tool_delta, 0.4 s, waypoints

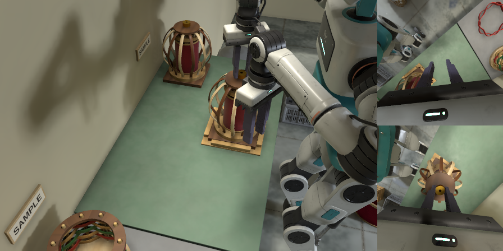R 167 701 1007, 0 100 0, -99 0 -15, 29. L 166 680 704, 0 100 0, -72 0 -70, 40. Base. Camera 958, 0 68 73, 100 1 0

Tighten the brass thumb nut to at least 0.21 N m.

R501500500500500609471 L500500500 B500500500
